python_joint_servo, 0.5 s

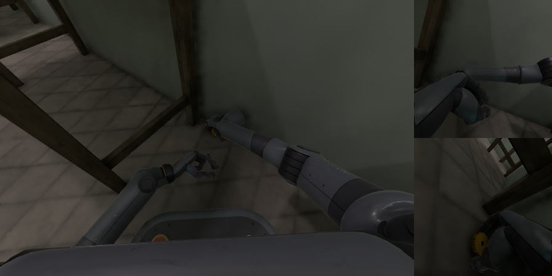R joints 43 16 -60 46 47 -26 -15, 671 -80 24, 17 -15 -97, 64 77 -1, 61, tips 17 8 124, 27 86 125, 6 86 124, -13 40 67. L joints -16 30 -32 126 73 -36 9, 357 -34 226, -24 -88 -41, -93 32 -15, 11, tips 17 -33 123, 25 -60 124, 6 -60 125, -13 -40 67. Torso joints 32. Base. Head -3 56. Camera 121 -4 775, 56 -3 -83, -5 -100 0
right.servo_j([0.747, 0.277, -1.048, 0.797, 0.819, -0.450, -0.266])
right.gripper.move(0.061)
right.move_thumb(0.017, 0.008, 0.124)
right.move_index(0.027, 0.086, 0.125)
right.move_middle(0.006, 0.086, 0.124)
right.move_ring(-0.013, 0.040, 0.067)
left.servo_j([-0.286, 0.520, -0.554, 2.206, 1.266, -0.629, 0.153])
left.gripper.move(0.011)
left.move_thumb(0.017, -0.033, 0.123)
left.move_index(0.025, -0.060, 0.124)
left.move_middle(0.006, -0.060, 0.125)
left.move_ring(-0.013, -0.040, 0.067)
torso.move(0.032)
base.move(0.000, 0.000, 0.000)
head.move(-0.051, 0.978)

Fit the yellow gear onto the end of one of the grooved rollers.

right.servo_j([0.748, 0.269, -1.050, 0.782, 0.824, -0.442, -0.272])
right.gripper.move(0.056)
right.move_thumb(0.017, 0.009, 0.124)
right.move_index(0.027, 0.085, 0.124)
right.move_middle(0.006, 0.085, 0.125)
right.move_ring(-0.013, 0.040, 0.066)
left.gripper.move(0.010)
left.move_index(0.024, -0.060, 0.124)
left.move_middle(0.006, -0.061, 0.124)
head.move(-0.053, 0.976)
